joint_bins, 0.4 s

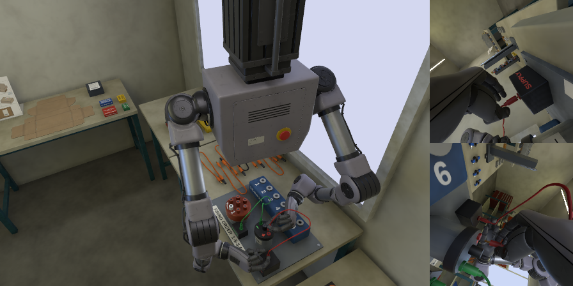R joints -53 7 95 -120 100 -44, -88 -40 979, 6 94 -33, -100 6 1, 5, tips 15 36 124, 21 58 126, 5 54 125, -12 43 56, -28 40 51. L joints -46 3 64 -120 97 -74, -166 18 921, 7 -99 -8, 100 7 0, 21, tips 15 -29 124, 22 -65 125, 5 -65 125, -11 -40 66, -27 -38 59. Torso joints 758. Base. Camera -693 306 1983, 75 -18 -64, -28 -96 -6

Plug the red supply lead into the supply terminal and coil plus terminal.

128 128 128 128 128 128 0 128 128 128 128 128 128 128 128 128 128 128 128 128 128 128 129 126 127 127 127 129 55 128 128 128 128 128 128 128 128 128 128 128 128 128 128 128 128 128 128 128
